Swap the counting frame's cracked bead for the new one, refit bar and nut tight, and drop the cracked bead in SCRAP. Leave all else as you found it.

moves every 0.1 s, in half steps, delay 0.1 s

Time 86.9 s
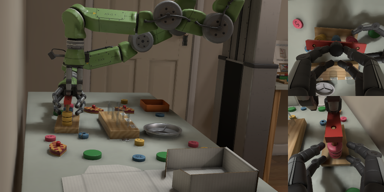C512 R436590602512552416401500485047t518468646i518532647m482533647r482468646e497528672 L443569586500600500488500599024t519521646i518480646m482494641r482506641e520501588

Rm500500501 L498500486500596500500t500486495i500523491m500506498r500494498
L495500485500614500500t500489497i500519494m500502500r500498500
L491500484500620500500t500491497i500516495m500500501r500500501
L487500486500622500500t500492498i500514496m500498501r500502501
L484500489500622500500t500494499i500511497m500496502r500504502
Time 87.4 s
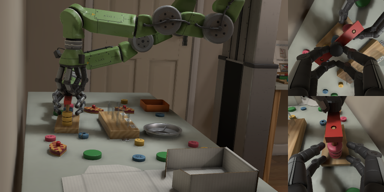C512 R436590602512552416401500485047t518468646i518532647m482532647r482468646e497528672 L442569583500600500567500574025t519521646i518480647m482493642r482507642e519503587

L484500494500622500500t500496499i500509498m500494502r500506502
L483500496500622500500t500497499i500507498m500493502r500506502
L483502501500622500500i500507498m500494502r500506502
Rr500508499 L483502505500622500500t500498499i500506498m500495501
Rm500501500 L484500509500622500500t500497499m500498501
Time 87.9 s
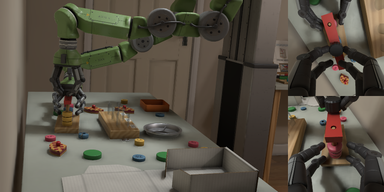C512 R436590602512552416401500485047t518468646i518532647m482532647r482467646e497528672 L437569582500600500594500465026t519522647i518479647m482485645r482515645e514506586

Rm500501500 L485500511500622500500t500495499i500509498m500502500r500499500
Rm500500499r500508500 L489502514500622500500t500492498i500513496m500506498r500494498
Rm500499500 L492502517500622500500t500491497i500514495m500507497r500493497
Rm500499500 L496500517500622500500t500493497i500512496m500504498r500496498
L501500517500622500500t500495498i500509497m500499500r500501500
